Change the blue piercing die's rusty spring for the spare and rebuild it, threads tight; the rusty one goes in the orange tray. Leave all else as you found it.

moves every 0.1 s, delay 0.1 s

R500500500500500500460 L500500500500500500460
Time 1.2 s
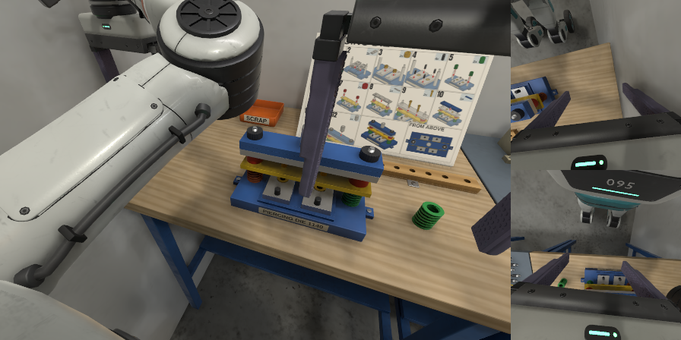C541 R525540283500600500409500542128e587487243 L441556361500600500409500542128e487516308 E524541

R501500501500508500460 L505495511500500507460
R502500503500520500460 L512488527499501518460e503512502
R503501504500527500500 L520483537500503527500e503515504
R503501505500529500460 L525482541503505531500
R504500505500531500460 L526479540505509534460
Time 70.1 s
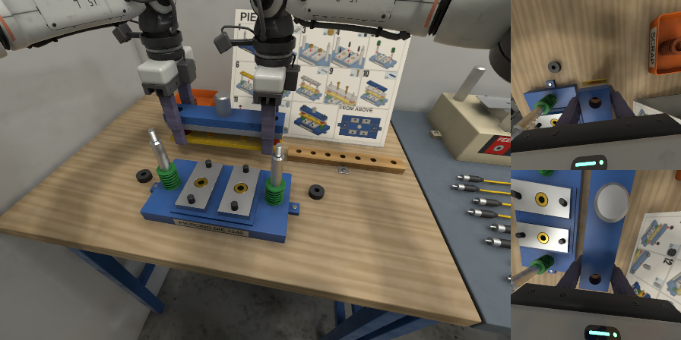C545 R505577351501600499519501598056e561510301 L456577360500600500519500598056e419514295 E497545

R500458497e495484493 L500457498
R501454497e494483492 L500453497
R501453495e494483491 L500452495
R500457491e497484490 L500456491
R500463486e501484490 L499462486
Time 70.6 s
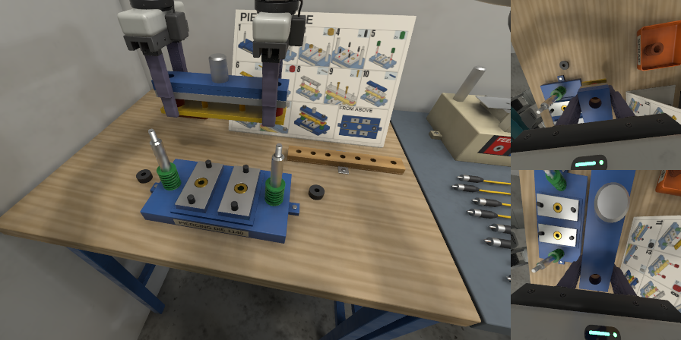C545 R505558350501600499519501598056e558503298 L456558359500600500520500598056e424507293 E497545

R500470480e507485490 L499469480
R500474475e511486490 L499474475
R501480468e517485489 L500480468
R501484464e518486489 L500484463
R500488462e519488488 L499488461
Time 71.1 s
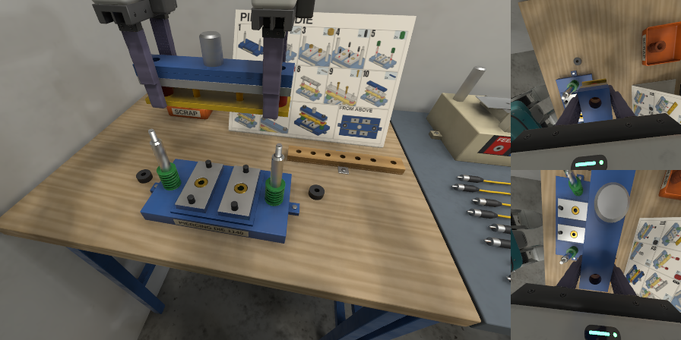C545 R505550336501600500519500598056e565496294 L456550346500600500520500598056e413500286 E497545

R500490462e517489489 L499489462
R501491467e514491491 L499490467
R501491472e510492492 L499491472
R501491479e507494493 L499491478
R501492484e505495494 L499491484
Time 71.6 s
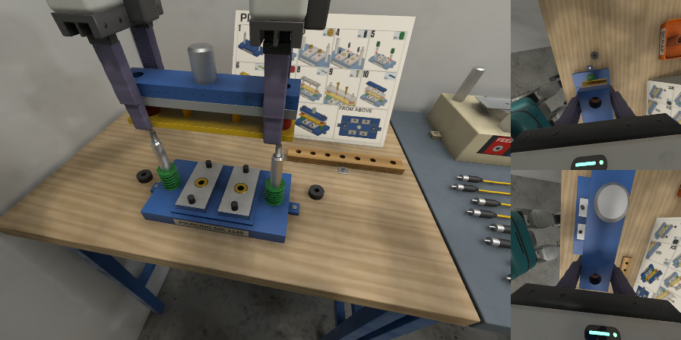C545 R504549320501600500519500598056e572492290 L456550330499600500520500598056e402497279 E497545

R501492491e503497496 L500491491
R501492496e501498498 L500491496
Re501498499
hold
hold
R501498497 L500497497
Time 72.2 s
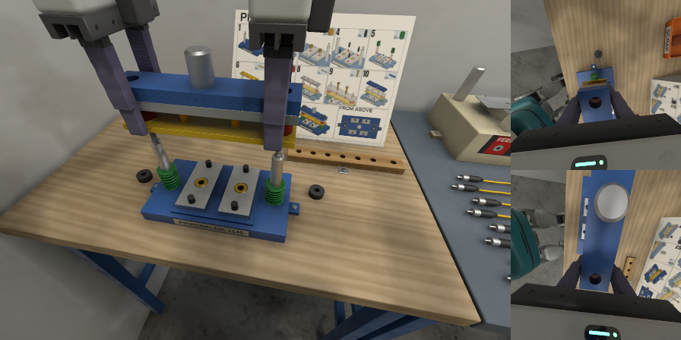C545 R504549318501600499519501598056e573492289 L456549328499600500520500598056e401497279 E497545

R501504497 L500503496
R501508498 L500507497
R501508498e503503502 L500508498
R501509498e502503502 L500509498
R501510499e502504502 L499509499
